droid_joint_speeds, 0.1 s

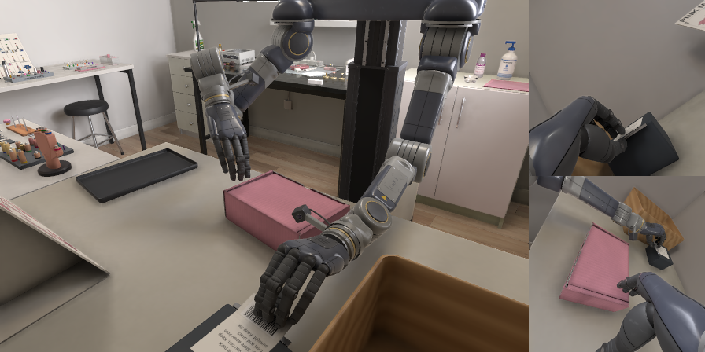R joints 41 50 -49 99 62 -95 -23, 486 -151 891, -2 -3 -100, 56 83 -4, 96, tips 15 -12 123, 22 106 124, 4 106 126, -13 106 122, -28 105 102. L joints -4 45 3 41 -61 11 58, 809 127 865, 80 -15 -57, -56 11 -82, 6, tips 15 -36 125, 21 -56 126, 4 -58 125, -13 -54 122, -28 -56 110. Torso joints 497. Base. Camera 1107 312 1242, -76 -47 -45, -52 86 -2

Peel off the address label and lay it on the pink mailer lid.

[0.00, 0.00, 0.00, 0.00, 0.00, 0.00, 0.00, 0.01, 0.000, 0.000, 0.000, 0.000, 0.000, 0.000, 0.000, 0.000, 0.000, 0.000, 0.000, 0.000, 0.000, 0.000, 0.000, 0.05, 0.01, -0.12, 0.03, -0.03, -0.05, 0.11, 1.00, 0.000, -0.014, 0.000, 0.000, 0.000, 0.000, 0.000, 0.015, 0.000, 0.000, 0.000, 0.000, 0.000, 0.000, 0.000, 0.000, 0.000, 0.000, 0.00]
